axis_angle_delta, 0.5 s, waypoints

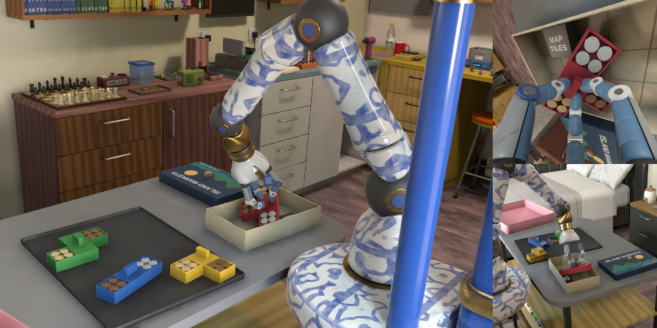R 419 -50 928, -6 -50 -87, 75 55 -37, 12, tips 0 -15 146, 12 8 146, -11 8 146. Base. Camera -387 919 1468, 63 -70 -34, -73 -68 5

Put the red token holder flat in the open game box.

position: -0.1 -0.5 4.9; rotation: 0.59 0.37 0.72 2.8; gripper: 0.0; thumb: 0.0 1.7 -0.9; index: -1.7 -1.2 -1.1; middle: 1.7 -1.2 -1.1
base: 0.0 0.0 0.0
